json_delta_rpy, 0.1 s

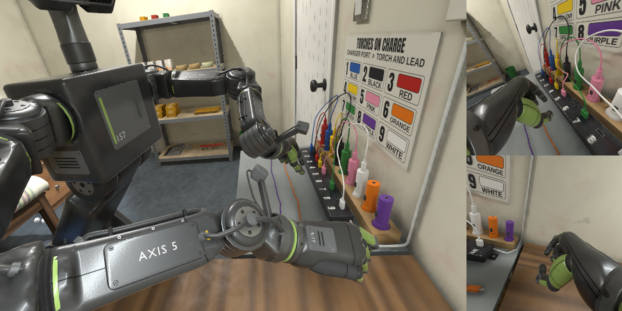R 608 -198 889, 31 41 -86, 95 -6 31, 11, tips 17 28 107, 18 65 108, 6 43 74, -10 40 66, -21 39 60. L 544 115 886, 45 17 -87, -2 -98 -21, 11, tips 15 -28 124, 15 -66 126, 6 -43 74, -10 -40 66, -22 -39 60. Base. Camera 523 -511 1241, -25 86 -44, 97 23 -11

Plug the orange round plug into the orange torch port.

{"right": {"position": {"x": -1.3, "y": 2.2, "z": -1.9}, "rotation": {"roll": -1.0, "pitch": 0.3, "yaw": 0.0}}, "left": {"position": {"x": -1.7, "y": 9.8, "z": -0.1}, "rotation": {"roll": 0.9, "pitch": 1.3, "yaw": -1.5}}}
